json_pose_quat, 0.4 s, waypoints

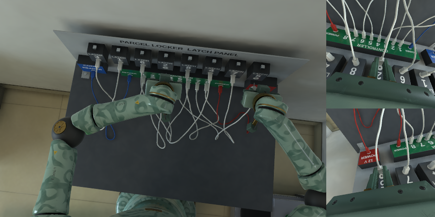R 591 -294 245, 53 -1 -85, 0 100 -1, 13. L 591 15 245, 54 1 -84, 0 100 1, 13. Base. Camera 293 -19 1203, 20 3 -98, 13 -99 0
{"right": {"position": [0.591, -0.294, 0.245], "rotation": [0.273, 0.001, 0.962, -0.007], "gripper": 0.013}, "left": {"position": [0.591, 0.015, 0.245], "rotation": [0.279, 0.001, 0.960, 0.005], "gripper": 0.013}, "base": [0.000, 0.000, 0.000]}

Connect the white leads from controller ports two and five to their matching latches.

{"right": {"position": [0.600, -0.299, 0.245], "rotation": [0.273, 0.000, 0.962, -0.006], "gripper": 0.000}, "left": {"position": [0.600, 0.020, 0.245], "rotation": [0.279, 0.002, 0.960, 0.005], "gripper": 0.000}}
